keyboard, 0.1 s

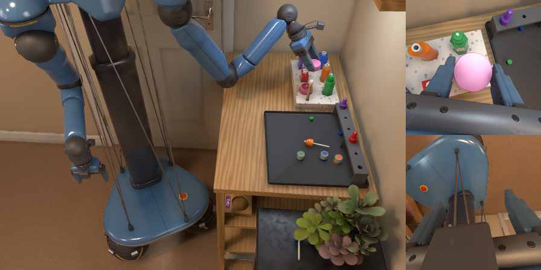R -490 1094 823, -4 99 13, -100 -3 -6, 94. L 401 808 1147, 53 82 -24, -48 6 -88, 55. Base. Camera 1821, -3 72 69, 100 5 0

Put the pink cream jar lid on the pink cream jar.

L> f23 w6 q2 j1 x8
